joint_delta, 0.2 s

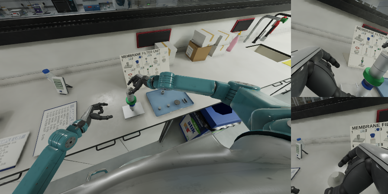R joints 50 47 -67 116 30 -41 102, 481 -65 256, 10 77 -63, 99 -14 -1, 39, tips 15 10 124, 15 84 126, 7 43 74. L joints 2 32 -27 115 33 -32 67, 429 85 175, 17 -85 -50, -98 -19 0, 51, tips 15 -2 124, 15 -92 125, 6 -44 74. Torso joints 502. Base. Camera 92 -25 653, 59 -20 -78, -33 -95 0

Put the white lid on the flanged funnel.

R509513499507513501498500t500500500i500500500m500500499 L500500500500500500500501t500500500i500500500m500500500
